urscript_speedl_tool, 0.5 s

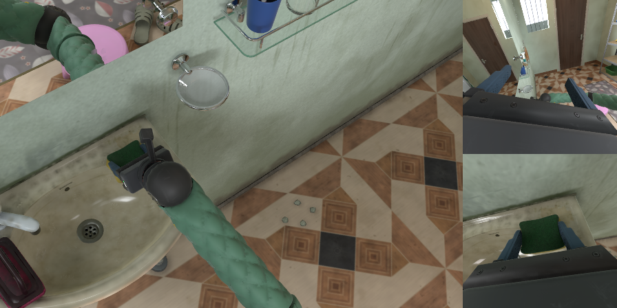R -126 1144 633, -46 64 61, 80 0 60, 71. L -273 597 311, 85 7 53, 45 42 -79, 110. Camera 2083, 8 87 50, 100 -9 0

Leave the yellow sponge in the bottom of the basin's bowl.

speedl(in_tool([-0.066, -0.185, -0.039, 0.01, -0.53, -0.01]), a=5) # right
rq_move(93) # right
speedl(in_tool([0.000, 0.000, -0.001, 0.00, 0.00, 0.00]), a=5) # left
rq_move(0) # left
